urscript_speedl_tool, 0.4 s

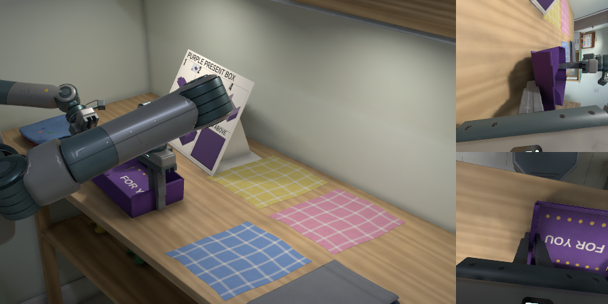R -217 935 1764, -2 100 3, -62 -4 79, 15. L -384 908 1972, 51 57 -65, 35 -82 -44, 0. Base. Camera 1754, -1 41 91, 100 3 0

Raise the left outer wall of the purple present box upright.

speedl(in_tool([0.000, 0.000, 0.000, 0.00, 0.00, 0.00]), a=5) # right
rq_move(252) # right
speedl(in_tool([-0.001, 0.026, 0.017, 0.12, -0.01, -0.01]), a=5) # left
rq_move(250) # left
set_base([0.000, 0.000, 0.000])
